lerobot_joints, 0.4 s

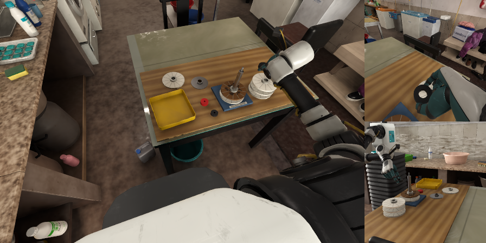R joints 7 56 96 25 -65 90, 505 -573 191, 47 17 -87, 34 -94 -1, 26, tips 15 18 124, 15 72 125, 7 45 63, -10 43 56, -22 42 51. Torso joints 365. Base. Camera 68 -28 670, 49 -16 -86, -31 -95 0
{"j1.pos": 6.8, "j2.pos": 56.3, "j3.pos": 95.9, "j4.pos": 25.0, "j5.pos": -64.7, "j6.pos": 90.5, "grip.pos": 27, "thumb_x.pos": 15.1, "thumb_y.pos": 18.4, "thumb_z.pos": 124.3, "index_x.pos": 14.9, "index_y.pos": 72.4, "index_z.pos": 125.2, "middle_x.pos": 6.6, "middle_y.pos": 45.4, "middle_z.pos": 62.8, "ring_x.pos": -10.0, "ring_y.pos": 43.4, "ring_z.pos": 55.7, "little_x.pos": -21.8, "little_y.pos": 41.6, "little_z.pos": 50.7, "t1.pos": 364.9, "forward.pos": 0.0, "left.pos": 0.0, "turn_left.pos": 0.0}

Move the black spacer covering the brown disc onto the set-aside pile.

{"j1.pos": 10.0, "j2.pos": 51.4, "j3.pos": 77.5, "j4.pos": 25.3, "j5.pos": -50.7, "j6.pos": 79.9, "grip.pos": 11, "thumb_x.pos": 15.6, "thumb_y.pos": 33.0, "thumb_z.pos": 121.2, "index_x.pos": 16.7, "index_y.pos": 57.7, "index_z.pos": 122.1, "middle_x.pos": 6.6, "middle_y.pos": 45.4, "middle_z.pos": 62.8, "ring_x.pos": -10.1, "ring_y.pos": 43.6, "ring_z.pos": 55.6, "little_x.pos": -21.4, "little_y.pos": 41.6, "little_z.pos": 50.6, "t1.pos": 364.9, "forward.pos": 0.0, "left.pos": 0.0, "turn_left.pos": 0.0}
